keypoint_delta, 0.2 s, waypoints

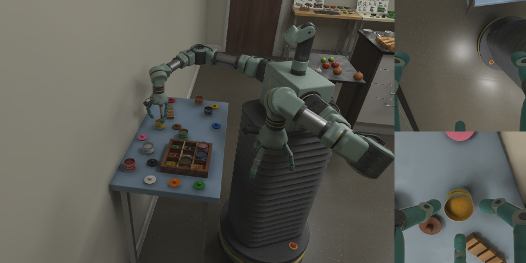R -166 834 1340, 0 100 0, -37 0 93, 60, tips 0 -38 146, 33 19 146, -33 19 146. L 259 643 763, 0 100 0, -29 0 96, 142, tips 0 82 147, 71 -41 147, -71 -41 147. Base. Camera 908, 2 57 82, 100 -4 0

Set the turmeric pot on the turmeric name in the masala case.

R502528498502500496499500505t500500500i500500500m501499500 L500500500500500500500500500
